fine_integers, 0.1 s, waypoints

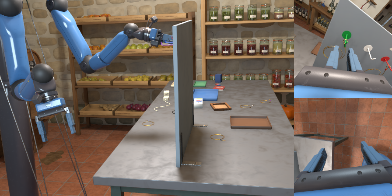R 403 -491 982, 29 -20 -94, -93 -28 -23, 94. L 730 116 1248, 97 3 -24, 12 -93 34, 26. Base. Camera 1017 -1584 1394, -24 94 -24, 97 24 -5
40332,-49104,98244,-24372,18735,-5514,9400,72977,11616,124789,22853,4587,17939,2571,0,0,0

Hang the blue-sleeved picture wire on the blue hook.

40279,-49104,98270,-24366,18732,-5526,9400,67563,12419,121460,22396,7852,16806,2571,26,13,0
